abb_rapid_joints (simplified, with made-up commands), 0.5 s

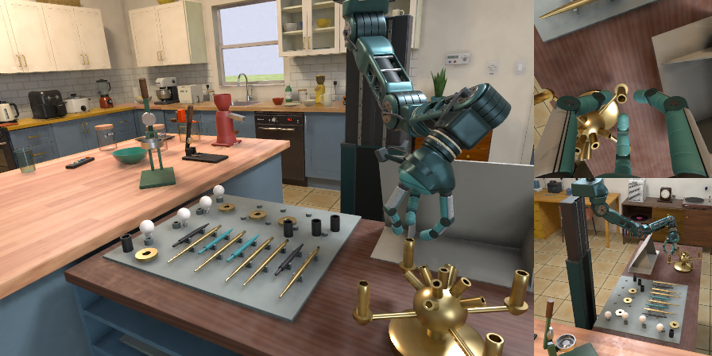R joints -35 48 57 -46 -103 -112, 548 223 167, -8 -16 -98, -67 74 -6, 38, tips 0 -27 152, 24 14 152, -24 14 152. Torso joints 801. Base. Camera 1202 289 481, -82 -48 -31, -49 87 -6
MoveAbsJ [-35.3,48.1,57.3,-46.1,-103.3,-112.5], v10, fine, tool0;
g_MoveTo 37.9;
Set_thumb [0.0,-27.3,152.4];
Set_index [23.5,13.6,152.2];
Set_middle [-23.6,13.6,152.2];
Set_torso [800.9];
Set_base [0.0,0.0,0.0];

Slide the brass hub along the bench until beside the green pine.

MoveAbsJ [-27.7,49.3,56.5,-29.5,-105.9,-108.3], v150, fine, tool0;
g_MoveTo 38.3;
Set_thumb [0.0,-27.1,152.8];
Set_index [23.9,13.6,152.3];
Set_middle [-23.9,13.7,152.3];
Set_base [0.2,0.0,0.0];
